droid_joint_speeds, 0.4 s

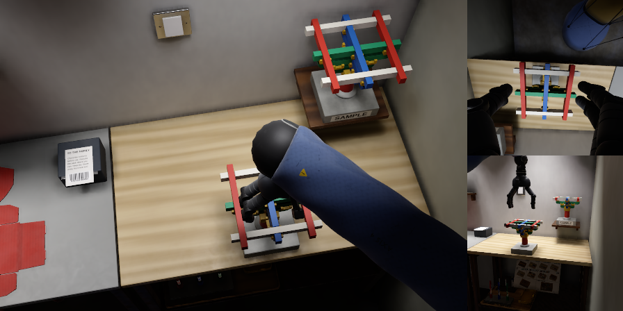R joints 145 44 -123 125 -75 34 48, 595 -245 328, 2 1 -100, -44 90 0, 123, tips 0 -74 176, 15 72 178, -15 72 178. Torso joints 574. Base. Camera 169 -286 1343, 44 15 -88, 30 -95 -1

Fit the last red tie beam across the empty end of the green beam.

[0.07, -0.05, -0.05, 0.01, 0.04, 0.04, 0.03, 0.18, 0.000, 0.000, 0.000, 0.000, 0.000, 0.000, 0.000, 0.000, 0.000, 0.000, 0.000, 0.000, 0.000]
